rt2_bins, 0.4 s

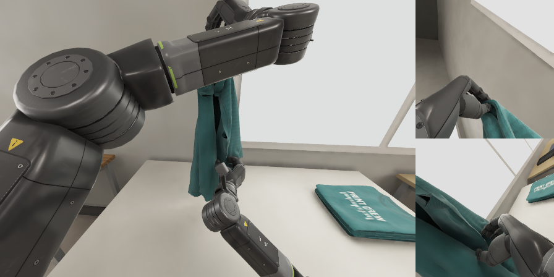R 557 -15 1148, 91 41 -9, 42 -91 3, 34, tips 15 22 124, 21 71 125, 4 72 125, -12 73 122, -28 75 109. L 576 14 1540, 77 53 -35, -29 -20 -94, 0, tips 15 -38 125, 21 -52 126, 4 -54 126, -13 -47 122, -28 -49 109. Base. Head 5 24. Camera 93 7 1457, 90 8 -42, 9 -100 0

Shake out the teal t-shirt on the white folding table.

0 132 130 127 128 128 128 159 128 128 128 128 128 128 128 128 128 128 128 128 128 128 128 128 128 128 128 128 128 255 128 128 128 128 128 128 128 128 128 128 128 128 128 128 128 128 128 128 128 128
